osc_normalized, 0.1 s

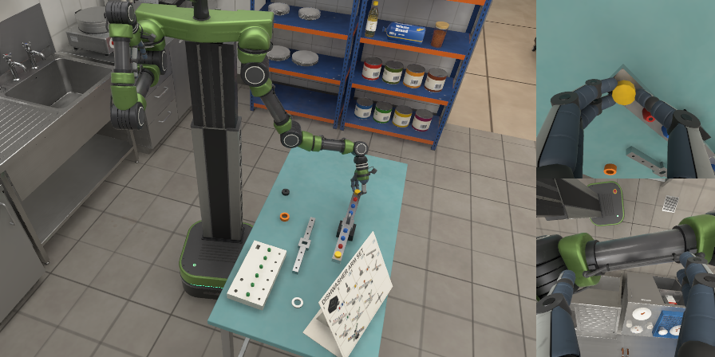R 253 -201 1659, 0 0 -100, 100 0 0, 126, tips 0 -75 146, 12 74 147, -12 74 147. L 94 755 947, -1 0 -100, 91 42 -1, 20, tips 0 19 145, 12 -19 146, -12 -18 146. Base. Camera 1689 403 2451, -73 -5 -68, -9 100 3

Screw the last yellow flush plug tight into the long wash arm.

[0.000, 0.000, 0.000, 0.000, 0.000, 0.000, -1.00, 0.000, 0.000, 0.000, 0.000, 0.000, 0.000, 0.000, 0.000, 0.000, 0.000, 0.000, 0.000, -0.003, 0.006, -0.336, 0.92, 0.000, 0.000, 0.000, 0.000, 0.000, 0.000, 0.000, 0.000, 0.000, 0.000, 0.000, 0.000]
